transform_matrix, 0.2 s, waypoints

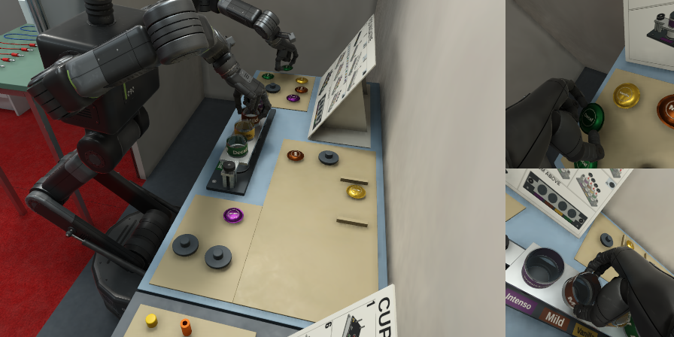R 397 86 97, -2 1 -100, 100 1 -2, 49, tips 16 14 124, 23 78 125, 6 77 125, -10 43 56, -22 42 51. L 426 518 40, 0 0 -100, -49 -87 0, 26, tips 16 -19 107, 17 -75 108, 6 -45 63, -10 -42 57, -22 -42 51. Base. Camera 630 -805 660, -19 74 -65, 97 25 0
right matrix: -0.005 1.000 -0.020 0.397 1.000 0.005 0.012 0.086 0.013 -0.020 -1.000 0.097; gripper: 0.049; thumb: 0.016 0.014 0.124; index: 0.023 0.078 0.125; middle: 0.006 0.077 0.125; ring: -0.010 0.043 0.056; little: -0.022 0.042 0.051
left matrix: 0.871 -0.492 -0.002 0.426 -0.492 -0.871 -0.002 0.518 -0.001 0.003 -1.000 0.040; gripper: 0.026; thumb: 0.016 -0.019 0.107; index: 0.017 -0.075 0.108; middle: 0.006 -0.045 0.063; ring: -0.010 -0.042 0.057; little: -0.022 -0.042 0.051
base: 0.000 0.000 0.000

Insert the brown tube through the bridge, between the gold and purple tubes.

right matrix: -0.006 1.000 -0.021 0.398 1.000 0.007 0.012 0.087 0.012 -0.020 -1.000 0.096; gripper: 0.034; thumb: 0.019 0.059 0.108; index: 0.022 0.054 0.119; middle: 0.006 0.054 0.118; little: -0.021 0.042 0.051
left matrix: 0.870 -0.492 -0.002 0.426 -0.492 -0.870 -0.002 0.518 -0.001 0.003 -1.000 0.040; gripper: 0.011; thumb: 0.017 -0.025 0.105; index: 0.017 -0.069 0.106; ring: -0.011 -0.043 0.056; little: -0.021 -0.042 0.052
